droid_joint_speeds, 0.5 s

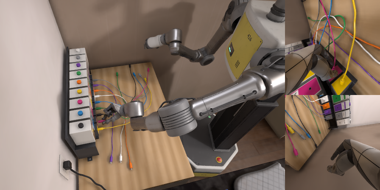R joints 4 12 -21 128 -28 -91 -12, 516 -316 182, 16 -65 -74, 97 24 0, 11, tips 15 31 134, 16 70 136, 7 47 80, -11 44 71. L joints 75 39 -126 79 -18 -32 54, 755 184 59, 76 40 -51, -25 91 34, 10, tips 16 -32 134, 16 -70 135, 7 -48 74, -11 -45 66. Torso joints 744. Base. Camera 568 691 966, -2 -61 -79, -100 -3 4

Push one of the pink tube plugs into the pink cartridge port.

[0.00, 0.00, 0.00, 0.00, 0.00, 0.00, 0.00, 0.89, 0.000, 0.000, 0.000, 0.000, 0.000, 0.000, 0.000, 0.000, 0.000, 0.000, 0.000, 0.000, 0.00, 0.00, 0.00, 0.02, 0.01, -0.02, -0.01, 0.92, 0.000, 0.000, 0.000, -0.001, 0.003, 0.001, -0.002, 0.001, 0.012, 0.000, 0.002, 0.006, 0.000, -0.001, 0.000, 0.000]
